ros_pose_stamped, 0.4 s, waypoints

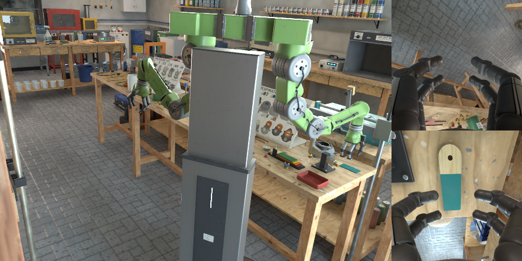R 458 -511 882, 7 -6 -100, 87 -48 9, 51, tips 18 -34 132, 18 33 132, -18 33 132, -18 -33 132. L 215 608 1020, 10 29 -95, -8 95 29, 44, tips 18 30 146, 18 -30 146, -18 -30 147, -18 30 146. Base. Camera -1239 -369 1574, 86 36 -37, 41 -91 5
right_pose: {position: {x: 0.4584, y: -0.5111, z: 0.8819}, orientation: {x: 0.860, y: 0.509, z: 0.017, w: 0.044}}
right_gripper: {position: 0.0508}
right_thumb: {thumb_x: 0.0184, thumb_y: -0.0335, thumb_z: 0.1325}
right_index: {index_x: 0.0184, index_y: 0.0333, index_z: 0.1324}
right_middle: {middle_x: -0.0184, middle_y: 0.0332, middle_z: 0.1325}
right_ring: {ring_x: -0.0184, ring_y: -0.0335, ring_z: 0.1324}
left_pose: {position: {x: 0.2147, y: 0.6084, z: 1.0196}, orientation: {x: -0.034, y: 0.987, z: 0.147, w: 0.054}}
left_gripper: {position: 0.0440}
left_thumb: {thumb_x: 0.0184, thumb_y: 0.0299, thumb_z: 0.1463}
left_index: {index_x: 0.0184, index_y: -0.0301, index_z: 0.1464}
left_middle: {middle_x: -0.0184, middle_y: -0.0300, middle_z: 0.1465}
left_ring: {ring_x: -0.0184, ring_y: 0.0301, ring_z: 0.1464}
base: {forward: 0.0000, left: 0.0000, turn_left: 0.000}

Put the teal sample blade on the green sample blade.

right_pose: {position: {x: 0.4516, y: -0.5074, z: 0.8152}, orientation: {x: 0.865, y: 0.501, z: 0.003, w: 0.001}}
right_gripper: {position: 0.0512}
right_thumb: {thumb_x: 0.0184, thumb_y: -0.0337, thumb_z: 0.1331}
right_index: {index_x: 0.0184, index_y: 0.0337, index_z: 0.1323}
right_middle: {middle_x: -0.0184, middle_y: 0.0330, middle_z: 0.1327}
right_ring: {ring_x: -0.0184, ring_y: -0.0331, ring_z: 0.1327}
left_pose: {position: {x: 0.2139, y: 0.6090, z: 1.0202}, orientation: {x: -0.034, y: 0.987, z: 0.147, w: 0.054}}
left_gripper: {position: 0.0442}
left_thumb: {thumb_x: 0.0184, thumb_y: 0.0297, thumb_z: 0.1463}
left_index: {index_x: 0.0184, index_y: -0.0302, index_z: 0.1463}
left_middle: {middle_x: -0.0184, middle_y: -0.0307, middle_z: 0.1469}
left_ring: {ring_x: -0.0184, ring_y: 0.0303, ring_z: 0.1464}
base: {forward: -0.0001, left: 0.0000, turn_left: 0.000}
